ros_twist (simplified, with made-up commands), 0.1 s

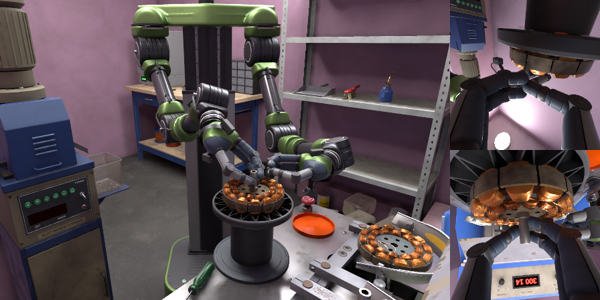R 797 113 203, 51 60 -61, -77 64 0, 8, tips 0 -14 146, 12 12 147, -12 9 146. L 751 156 198, 22 -98 0, 98 22 0, 0, tips 0 6 129, 12 -4 130, -12 -4 130. Camera 1413 37 480, -94 3 -33, 3 100 0

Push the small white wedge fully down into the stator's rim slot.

right_twist: {linear: {x: 0.000, y: 0.000, z: 0.000}, angular: {x: 0.00, y: 0.00, z: 0.00}}
right_gripper: {position: 0.000}
right_thumb: {thumb_x: 0.000, thumb_y: 0.000, thumb_z: 0.000}
right_index: {index_x: 0.000, index_y: 0.000, index_z: 0.000}
right_middle: {middle_x: 0.000, middle_y: 0.000, middle_z: 0.000}
left_twist: {linear: {x: -0.001, y: -0.007, z: -0.006}, angular: {x: 0.00, y: 0.00, z: 0.00}}
left_gripper: {position: 0.000}
left_thumb: {thumb_x: 0.000, thumb_y: 0.000, thumb_z: 0.000}
left_index: {index_x: 0.000, index_y: 0.000, index_z: 0.000}
left_middle: {middle_x: 0.000, middle_y: 0.000, middle_z: 0.000}
